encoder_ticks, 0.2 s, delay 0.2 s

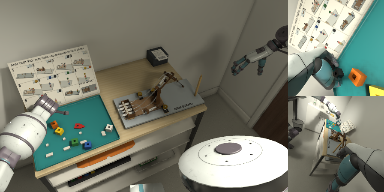R joints -23 127 53 65 148 -82 -83, 805 -449 222, 0 1 -100, 9 100 1, 119, tips 21 -14 152, 30 130 154, 6 130 155. L joints 124 84 -95 101 46 -66 33, 708 697 36, -11 44 -89, -97 -24 0, 42, tips 21 -27 153, 34 -89 155, 9 -89 155. Torso joints 292. Base. Camera -36 240 1015, 66 -9 -75, -10 -99 4
1790,3493,2647,2786,3737,1113,1107,119,21,-14,152,30,130,154,6,130,155,3461,3001,964,3193,2568,1301,2429,42,21,-27,153,34,-89,155,9,-89,155,292,0,0,2048

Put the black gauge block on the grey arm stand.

1790,3493,2647,2786,3737,1113,1107,119,21,-14,152,30,130,154,6,130,155,3457,3001,963,3193,2565,1305,2433,37,21,-30,153,34,-86,155,9,-85,155,292,0,0,2048
